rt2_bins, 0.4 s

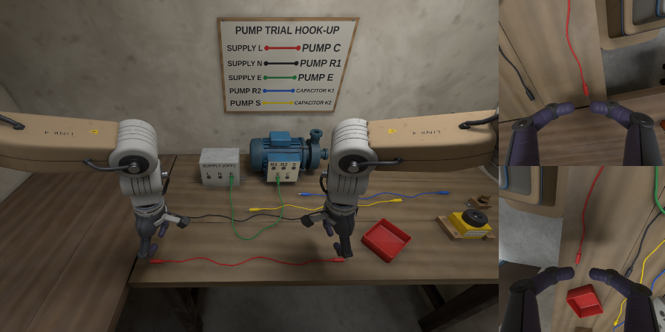R 414 -215 877, 2 -14 -99, 98 18 0, 19, tips 0 -18 130, 0 18 130. L 412 231 877, 2 14 -99, -98 18 0, 20, tips 0 19 130, 0 -18 131. Base. Head 0 40. Camera 104 0 1392, 76 0 -65, 0 -100 0

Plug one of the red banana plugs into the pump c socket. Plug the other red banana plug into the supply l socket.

0 126 113 91 126 128 98 216 128 128 128 128 128 128 125 146 91 130 127 158 215 128 128 128 128 128 128 128 128 128 128 128
